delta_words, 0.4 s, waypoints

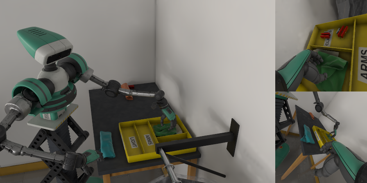R -249 924 976, 11 97 24, 43 -26 86, 68, tips 15 5 125, 21 88 125, 4 89 126, -13 89 122, -27 89 109. L 163 1019 1423, -18 98 11, -82 -21 53, 40, tips 15 -19 124, 21 -74 125, 4 -74 126, -12 -74 122, -28 -77 109. Base. Camera 1069, -1 47 88, 100 3 0

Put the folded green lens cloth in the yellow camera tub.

R right 0 open 1t500500500i500500500m500500500r500499500l500502500 L left 6 down 1 away 4 close 15t500493500i500507500m500510500r500509500l500508500 B500500500
